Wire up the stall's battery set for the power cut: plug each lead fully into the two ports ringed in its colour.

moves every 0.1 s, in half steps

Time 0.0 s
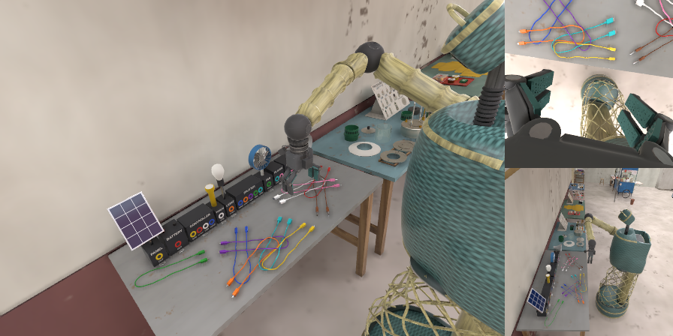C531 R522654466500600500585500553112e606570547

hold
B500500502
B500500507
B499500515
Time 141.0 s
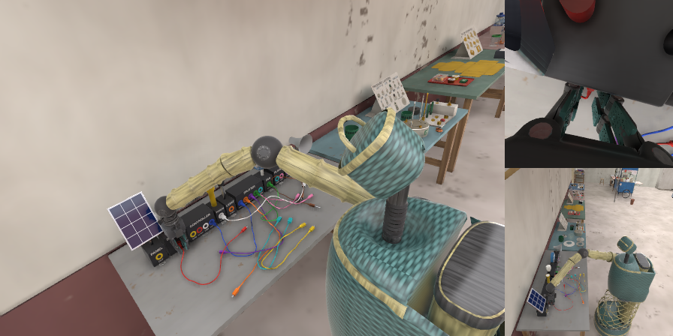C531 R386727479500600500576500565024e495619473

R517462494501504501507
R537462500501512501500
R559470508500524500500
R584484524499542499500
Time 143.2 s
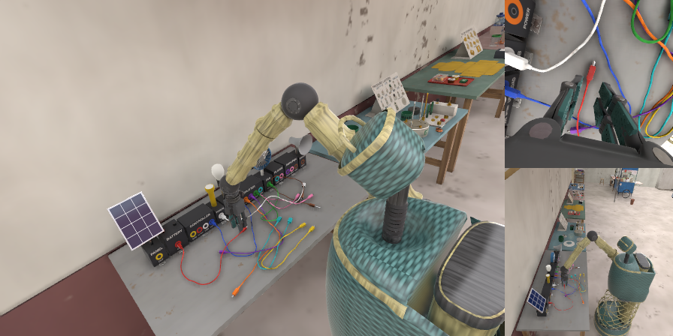C531 R451724501500600501577500436031e525577470

hold
hold
R500514503
R501530507499498501500
R501540507
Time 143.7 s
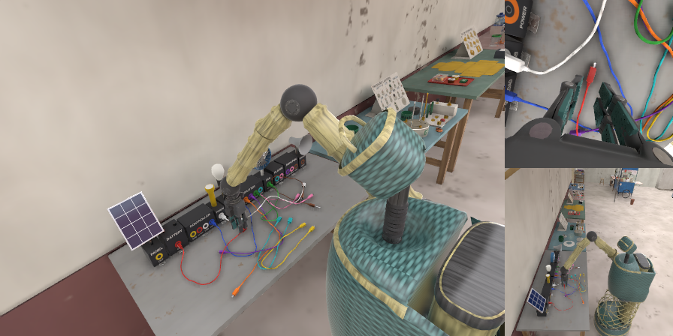C531 R451728501500600500577500437031e524579472

R501540504500498500500
R500534500
R499524499
R500514500
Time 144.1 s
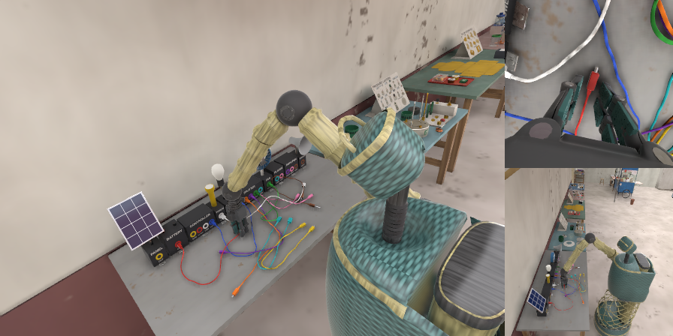C531 R451735502500600500578500437031e521583473

hold
hold
R500500500500500500469
R500500500
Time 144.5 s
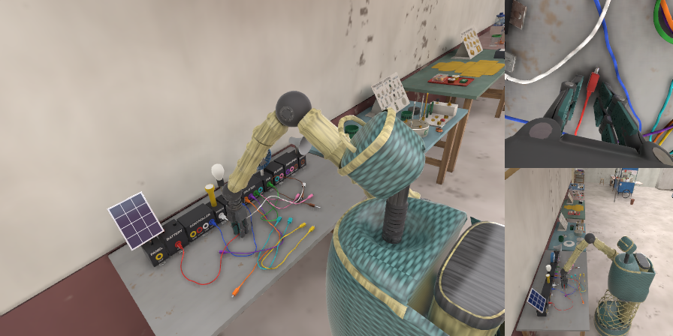C531 R451736502500600500578500437030e520583474

hold
hold
R500498500
R500488500
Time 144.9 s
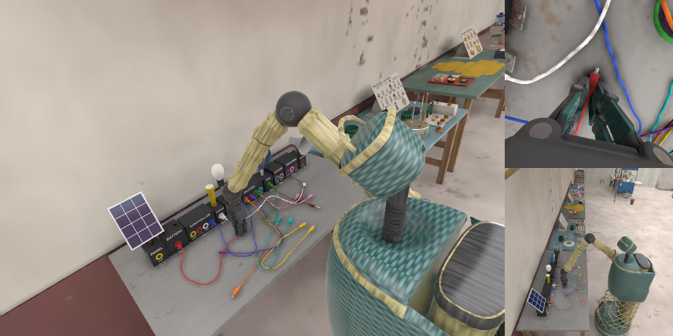C531 R451736502500600500578500437012e520583474

R500476500
R501464499
R500460497e521480498
R499474499e516488501
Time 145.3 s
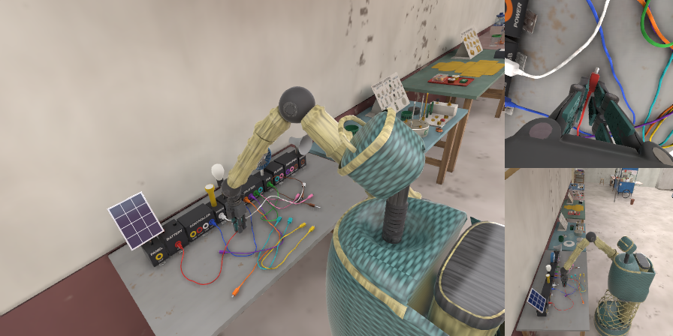C531 R451729502500600500578500437012e524579472

R500492500e504496501
hold
hold
R491484492500494500500
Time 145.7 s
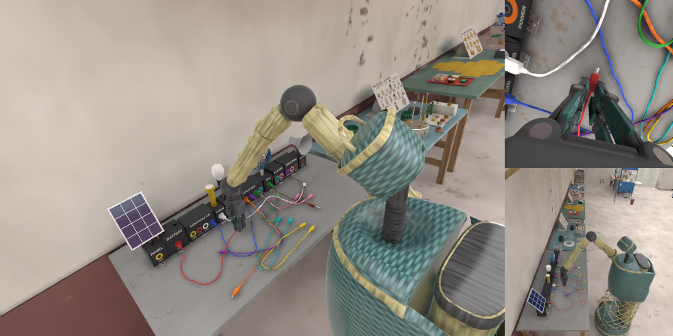C531 R451728502500600500578500437012e525579473

R482464485500488500500
R467440473500480500500
R456422462500470500500
R449418458499460499500
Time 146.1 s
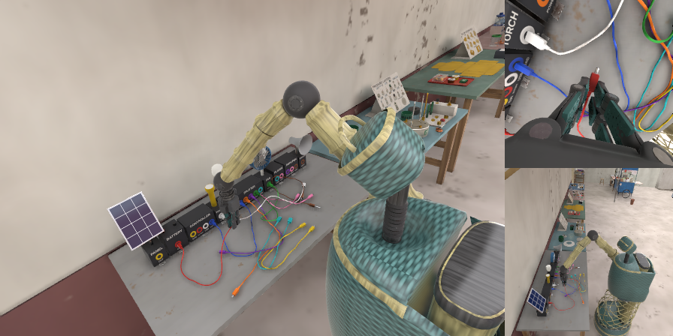C531 R445716496500600500587500450012e527574469

R442424454499452499500e513490499
R436442454500452500500e501502504
R430458454500450500500
R421474450499448501500
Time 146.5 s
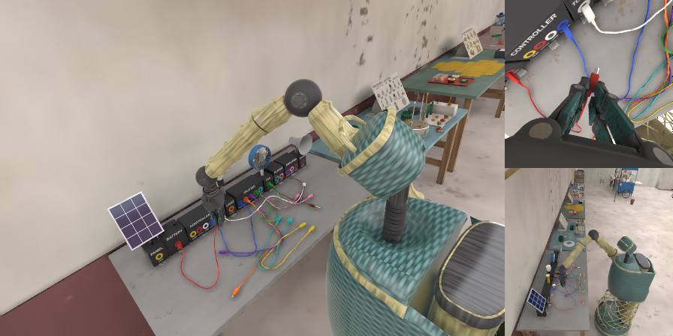C531 R431702486501600500599500486012e527574468

R415488447499446501500
R412500447500446500500
R416508451500448500500e448554505
R432520464499456501500
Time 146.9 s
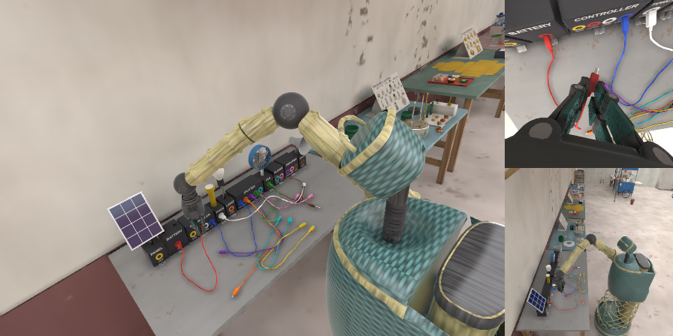C531 R412701474501600500597499526012e516584468

R455530483499466501500
R482542507499472501500
R507554527500472500500
R527564549500468503500
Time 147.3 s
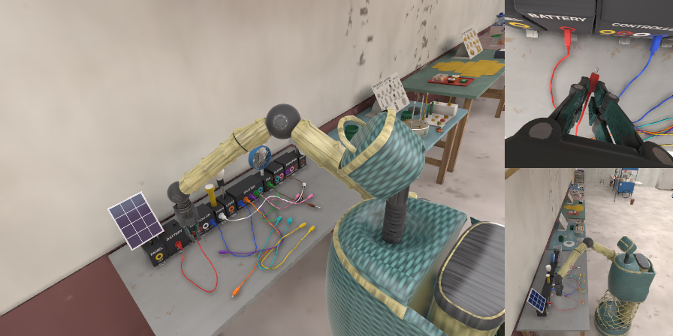C531 R407710475501600500587499549012e511593473

R539570563500466503500e519532566
R532568571500476500500e513542564
R515558568500486500500
R500540551
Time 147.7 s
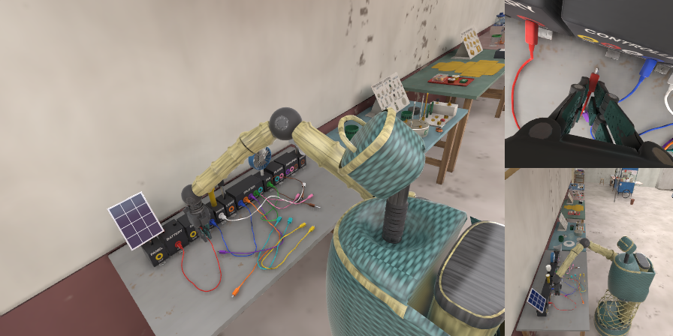C531 R413725490500600499576501564012e514602486

R493520535
R496506518
R499502504
hold
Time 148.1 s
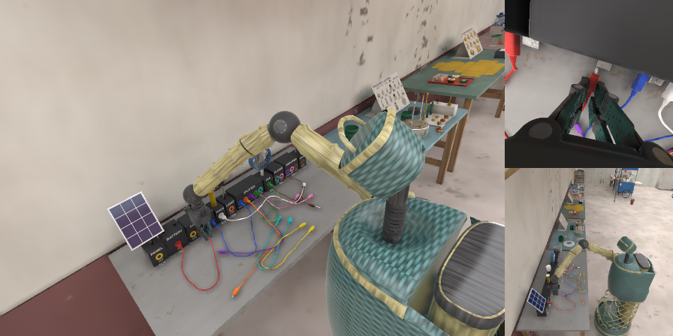C531 R412728494500600500576500565012e513605488

hold
hold
R499500501
R494498503
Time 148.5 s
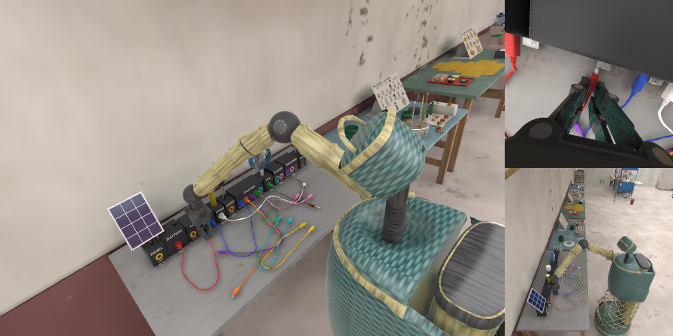C531 R412728495500600500576500565012e513605488

R493498504
R492500506
R493500507
R493498507
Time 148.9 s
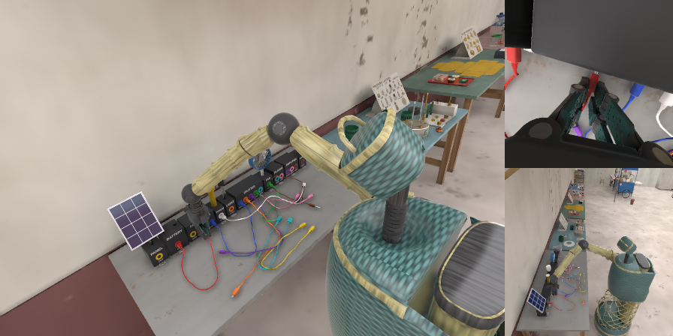C531 R410728496500600500576500565012e512606488

R493498507
R493500507
R494500509
R493500510
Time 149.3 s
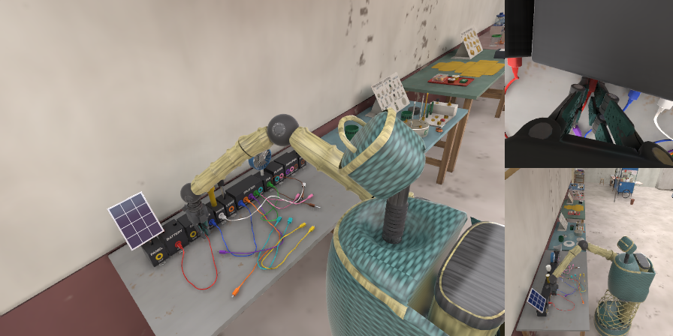C531 R409728497500600499576500565012e512608488

R492500511
R490500513
R489500514
R489500514
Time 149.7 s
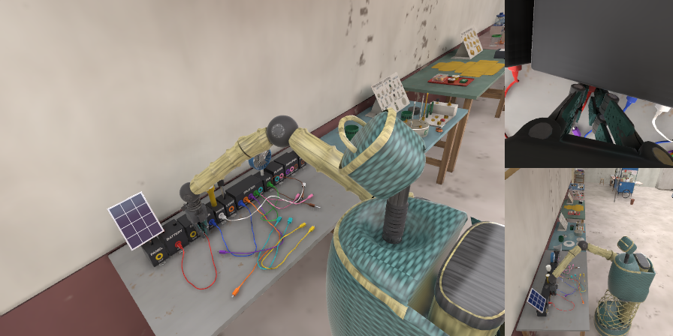C531 R408727498500600499576500565012e511609489

R489500514
R485500518
R482500521
R499502501501500501500
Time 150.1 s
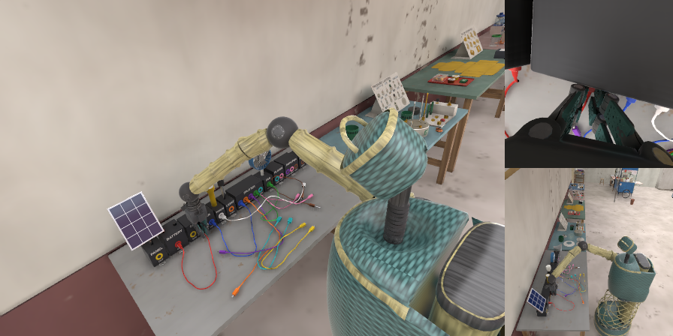C531 R408727498502600498576500565012e510610489

R499502501
hold
hold
hold
hold
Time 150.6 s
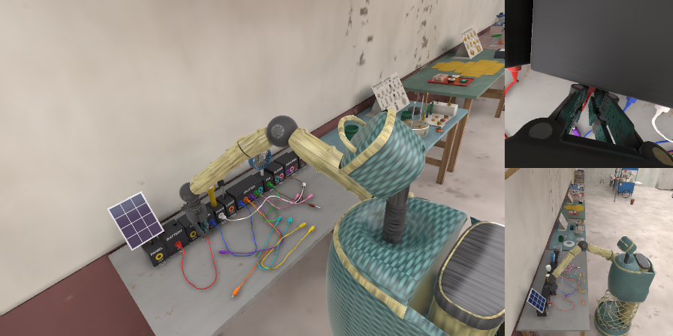C531 R408728498501600499576500565012e511609488

R499500501501500501500
R500500500
hold
R499498501
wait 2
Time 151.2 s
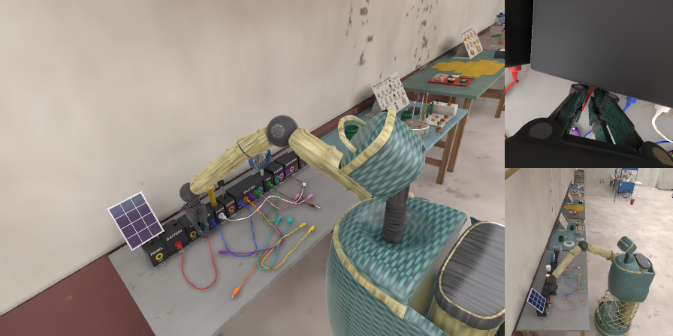C531 R408728498500600499576500565012e511609488

R500500500
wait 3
R500500500500500500512
hold
hold
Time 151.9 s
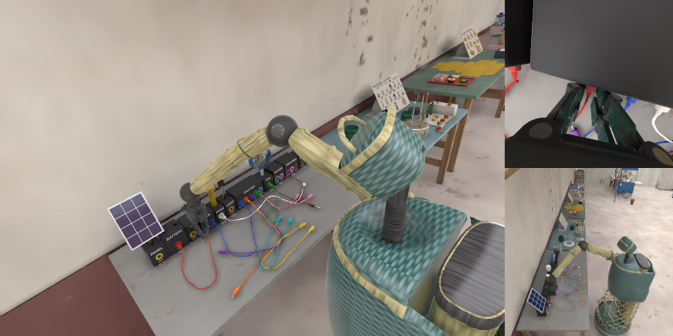C531 R408728498500600499576500565024e511608488

hold
R503492497500500500506
R507474493
R523460489501504501500
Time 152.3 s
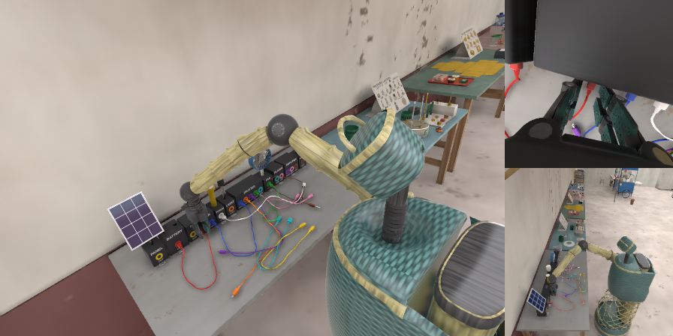C531 R408727498500600499576500565030e512606488

R555460487501514499500
R586468490500526500500
R610484497500538500500e566422498
R624496502500548500500
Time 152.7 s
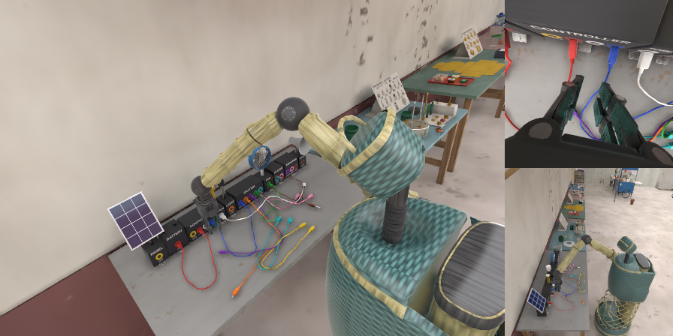C531 R426719496500600500587500550030e523591486

R627500502499556499500
R627498499499562499500
R630498499500568497500
R630498499500572497500e549438459
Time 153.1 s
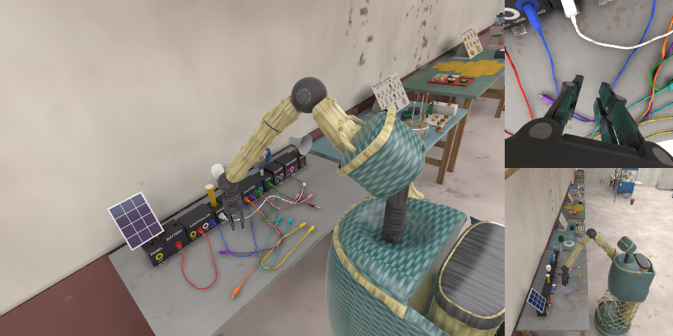C531 R454719496499600500600501506030e536574479

R629498501499574499500
R626498501499572499500
R629500501500570497500
R627500499500566497500
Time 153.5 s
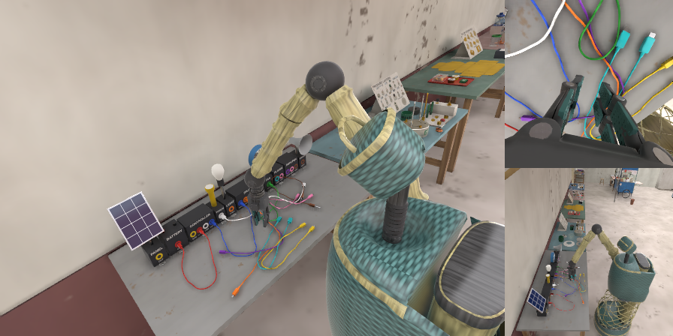C531 R482719497499600500588500453030e546562470

R627502499501562499500e541462467
R623508501501554499500e539472477
R617516501500546497500e531482489
R602522499499536499500e521490498
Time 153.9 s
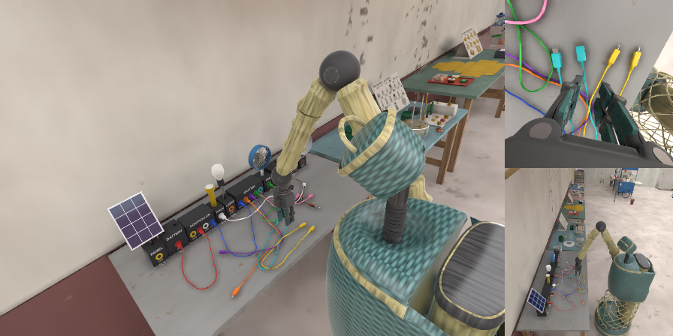C531 R506720497499600500565501424030e555556465

R574522500499522499500e511496506
R545516500500510497500e503502506
R518508501501504499500
hold
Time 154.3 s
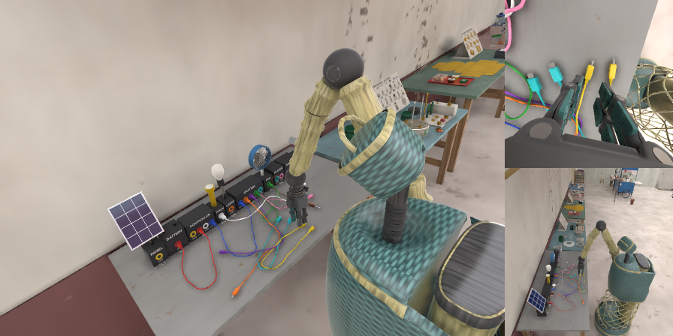C531 R520724497500600500552500415030e558556467

hold
hold
R501514504
R501530507
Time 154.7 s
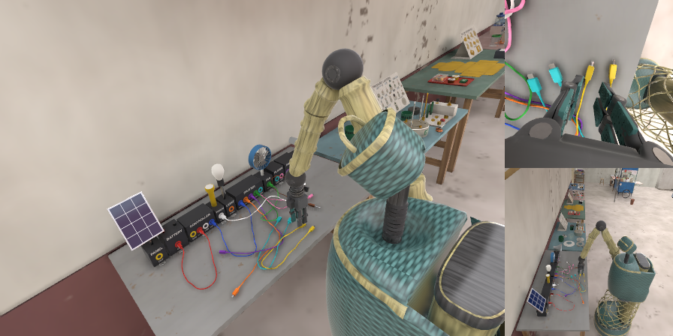C531 R520725497500600500552500415030e556556467

R500540508
R499540507
R500534503
R500528500
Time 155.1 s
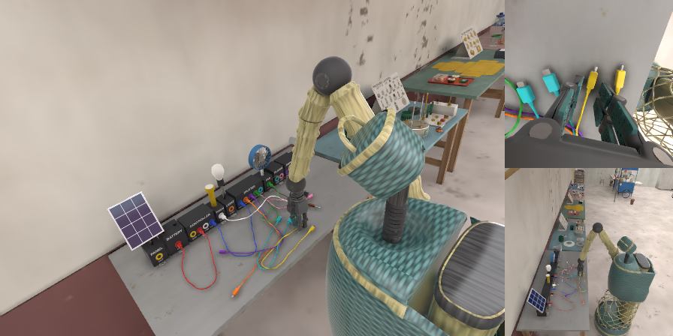C531 R520734499500600500552500415030e550562473

hold
R499504499
hold
R501500499500500500470
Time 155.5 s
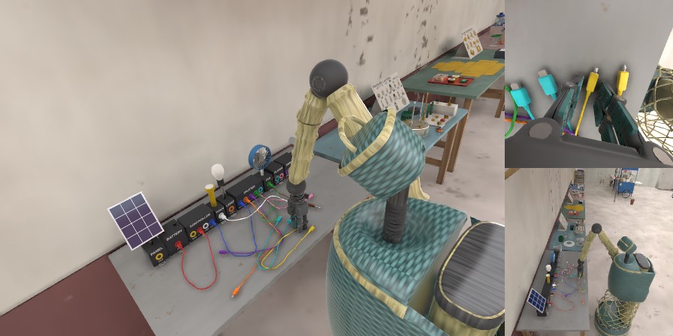C531 R520736499500600500552500415030e549563474

R500500500
hold
hold
hold
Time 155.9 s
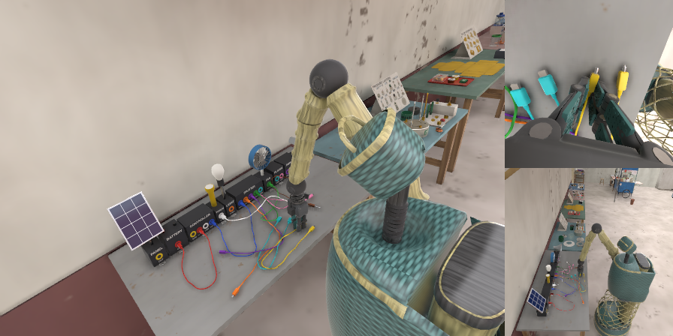C531 R520736499500600500552500415012e549563474

hold
R500492500
R500482500
R500470500
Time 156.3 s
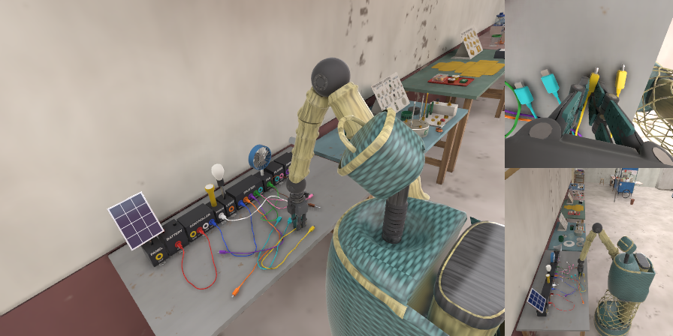C531 R520733499500600500552500415012e550562473

R500460500
R500466497
R499484499
hold
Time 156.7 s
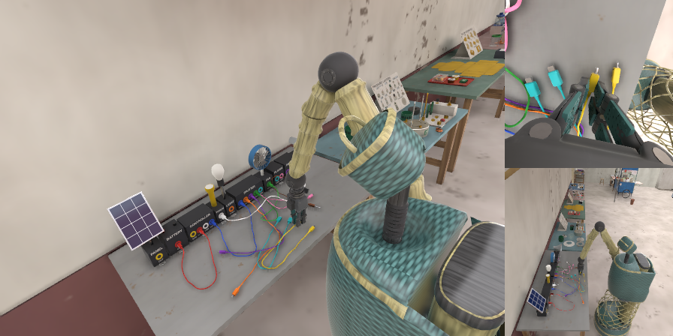C531 R520727499500600500552500415012e554558469

hold
hold
R483492506500496500500
R460484517500490500500e500502503
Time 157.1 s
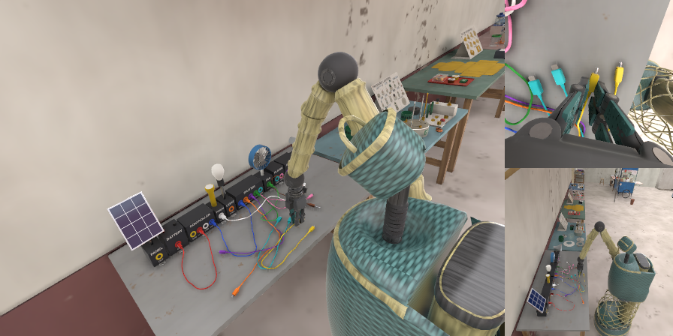C531 R517726500500600500554500416012e554558469

R432474529500480500500e500504508
R413466534500468500500e497508514
R397462536500458500500e494512520
R390466532500452500500e492520528
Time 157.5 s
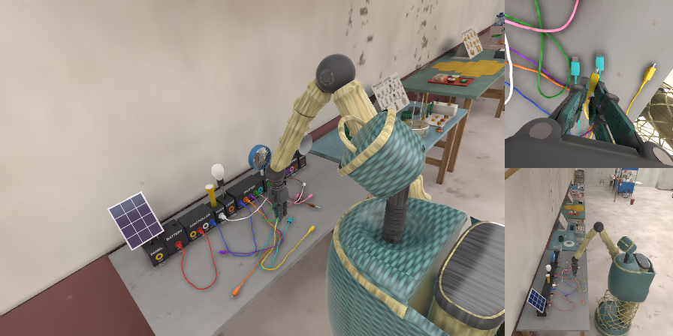C531 R497719507501600500575499433012e553560472

R386472522500446500500
R386478511499442501500
R384484495500438503500
R381492484500436503500
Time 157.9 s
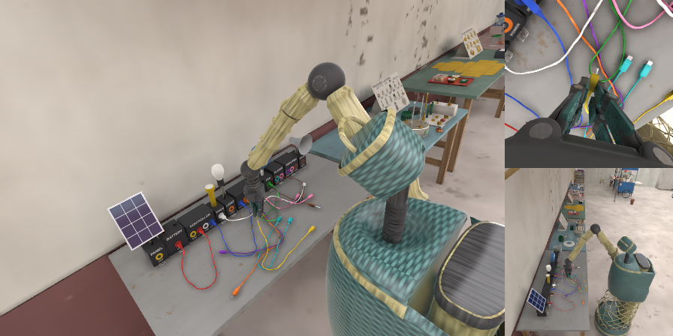C531 R472715508501600500596499473012e548566478

R380498474499434501500e456546530
R382504465500436500500e452550529
R382506460500436503500
R382508457500438503500
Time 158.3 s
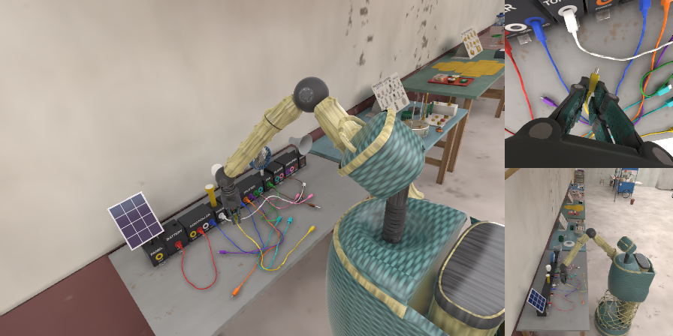C531 R446715500501600500598499522012e537577484

R385512454499442501500
R388516451500446500500e432562506
R392524447500454503500e431564499
R399532448500462503500e429566489
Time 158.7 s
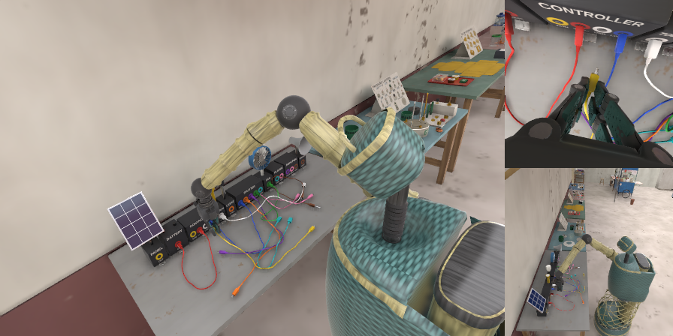C531 R421719489501600500582499557012e522591484

R409538467499474501500e433568488
R421540492499486501500e442568493
R442532510e460556500
R465522516e477538503
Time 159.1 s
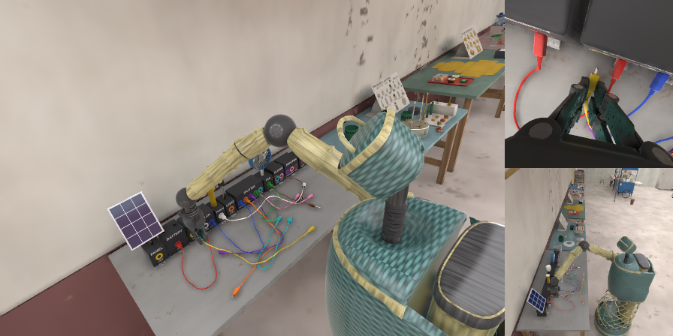C531 R406727488501600499576500565012e509605483

R485510510e490518501
Re497502500
R501500501
hold
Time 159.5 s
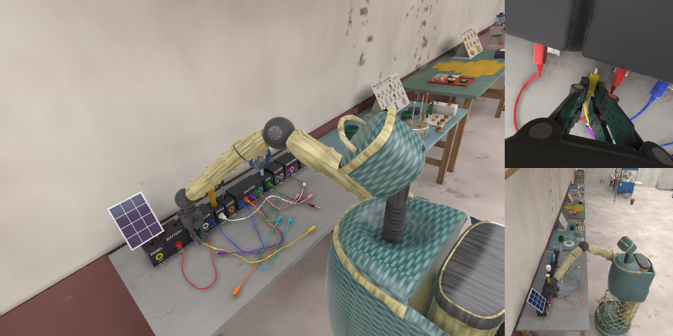C531 R405728489500600500576500565012e508607483

hold
hold
R499498501
R496498504
R493500507
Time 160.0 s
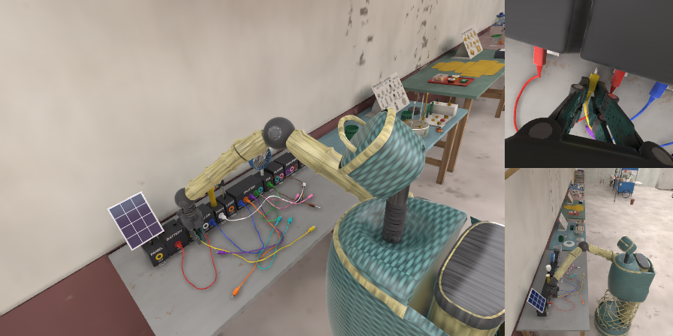C531 R404727489500600499576500565012e507608483

R492500509
R493498507
R494498506503500500500
R493500507
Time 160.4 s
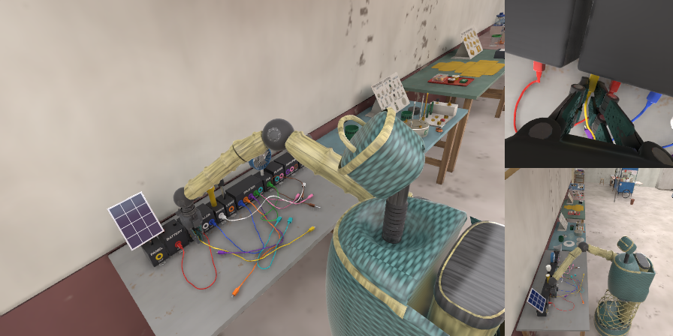C531 R403727491500600500576500565012e507609483

R493500507
R493500510
R492500511
R490500513
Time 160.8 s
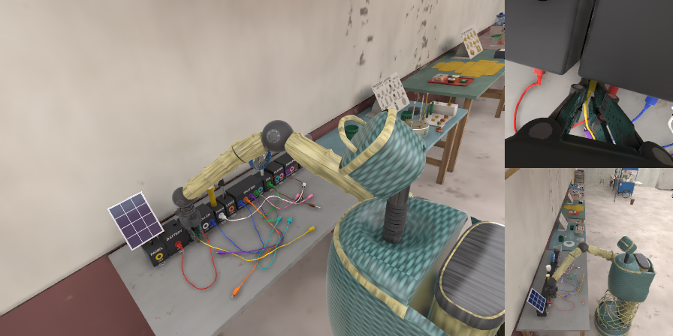C531 R402727492501600500576499565012e506611483

R489500514
R489502517
R489502517
R487502518
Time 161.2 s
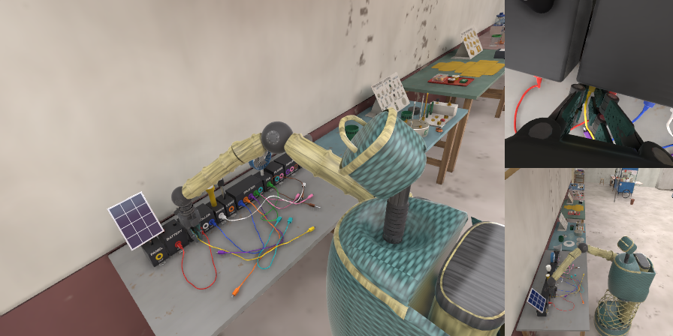C531 R401727493501600500576499565012e505612483

R485502521
R497504503500500500500
R499502501503500503500
hold
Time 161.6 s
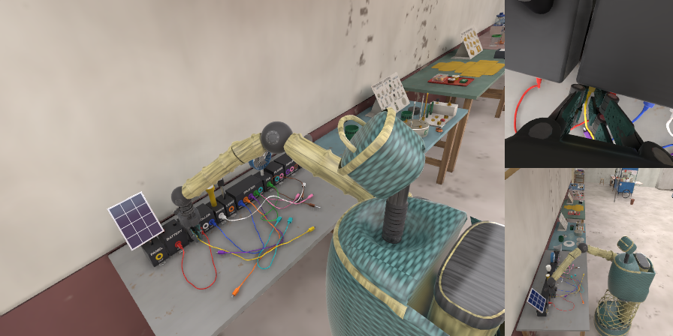C531 R401727493502600499576499565012e505611483

hold
hold
hold
R500500503500502503500
R501500501
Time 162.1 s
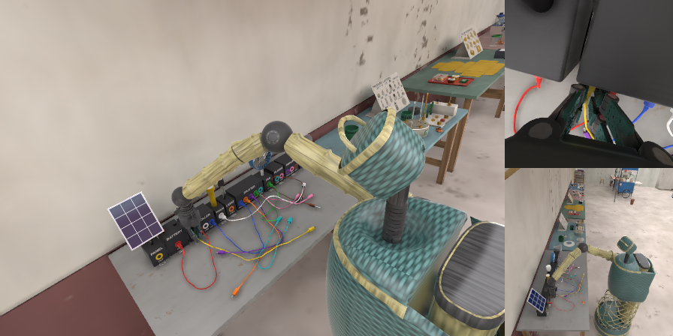C531 R401727493500600500576500565012e506611483

R500500503
hold
R499500504
hold
hold
R500500500500500500500
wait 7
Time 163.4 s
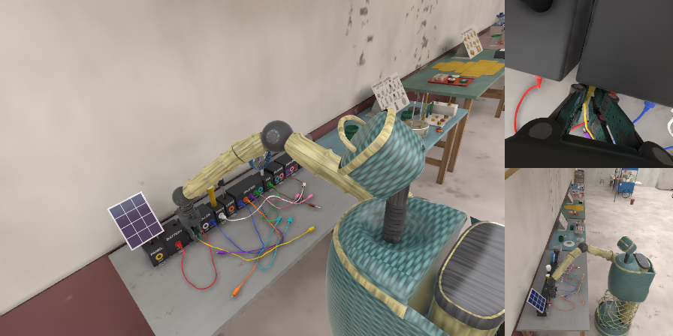C531 R401727493500600500576500565012e506611483

R500500500500500500512
hold
hold
hold
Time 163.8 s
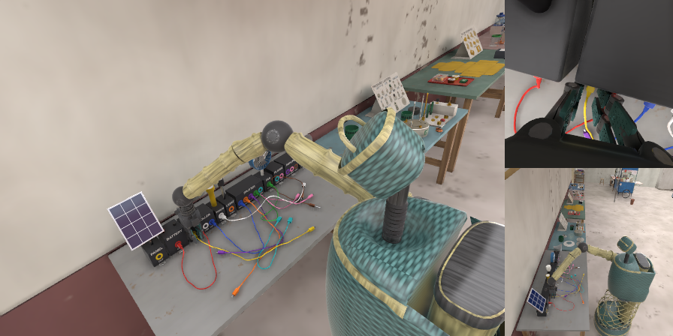C531 R401727493500600500576500565024e506611483

R501494499500500500506
R506478494
R517464494501502499500
R542460503501508499500
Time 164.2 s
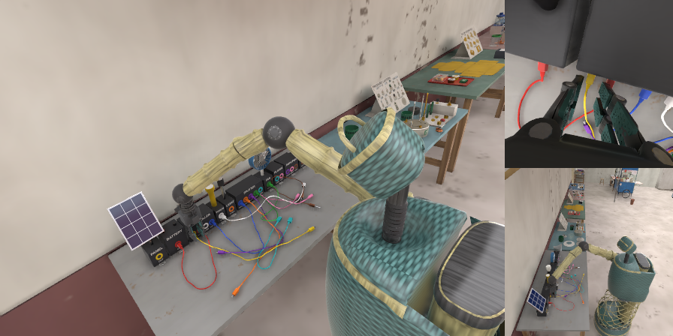C531 R404722492500600500577499564030e507607482

R571468517500514500500
R596480533500520500500e568436525
R611492542500528500500e574440528
R615498546500534500500
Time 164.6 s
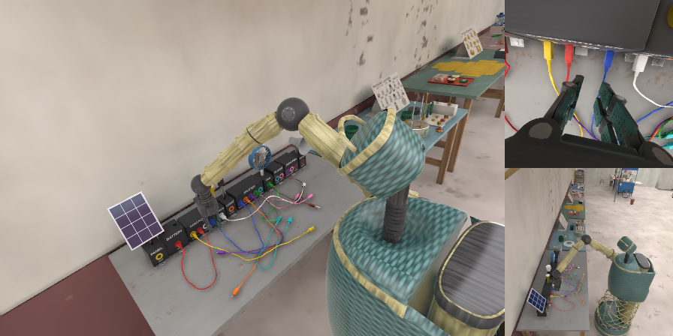C531 R425719499500600501587500549030e521593486

R616500547499536499500
R616498547499540499500
R616498547500544500500e565452508
R616498547501546499500e564456507
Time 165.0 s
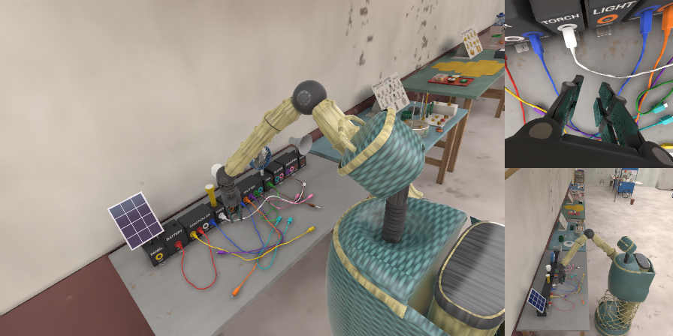C531 R451719510499600500598501520030e536581489

R613500547500546497500
R613500547499548499500
R616498547500550500500
R616498547501548499500e555468495
